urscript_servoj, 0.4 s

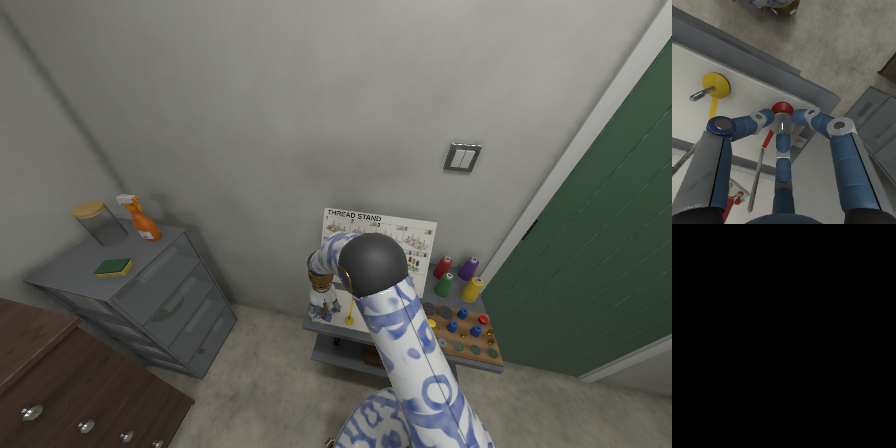R joints -48 43 -4 101 5 37 -48, 393 338 46, -1 -1 -100, 0 100 -1, 23, tips 0 -21 146, 16 9 146, -17 8 146. Torso joints 550. Base. Camera 21 177 784, 73 23 -65, 30 -95 0
servoj([-0.8448, 0.7429, -0.0707, 1.7574, 0.0814, 0.6543, -0.8448])
rq_move(214)
set_thumb([0.000, -0.021, 0.146])
set_index([0.016, 0.009, 0.146])
set_middle([-0.017, 0.008, 0.146])
set_torso([0.550])
set_base([0.000, 0.000, 0.0000])

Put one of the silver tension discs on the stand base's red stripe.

servoj([-0.8407, 0.7637, -0.0673, 1.7577, 0.0817, 0.6329, -0.8467])
rq_move(242)
set_thumb([0.000, -0.005, 0.139])
set_index([0.005, -0.002, 0.140])
set_middle([-0.008, -0.001, 0.140])
